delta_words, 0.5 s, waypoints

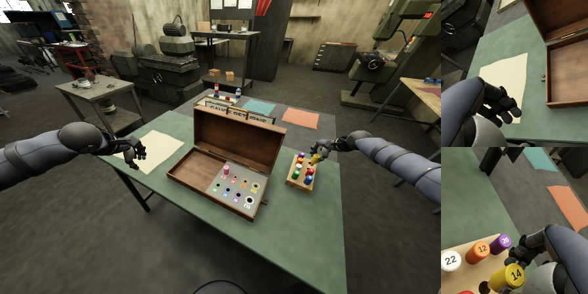R 488 539 520, 0 100 0, -8 0 100, 22, tips 15 27 124, 24 65 125, 6 64 125, -10 40 60, -21 39 54. L -301 405 368, 0 100 0, 0 0 -100, 34, tips 15 -22 124, 21 -72 125, 4 -71 125, -13 -73 122, -28 -74 109. Base. Head 0 42. Camera 679, 0 67 74, 100 0 0

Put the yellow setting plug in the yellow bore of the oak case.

R left 75 up 33 near 73 tipaway 0 close 15t502518495i499491498m500492497r500501496l500501498 L right 0t500500500m500500500r500500500l500500500 B500500500 E501500
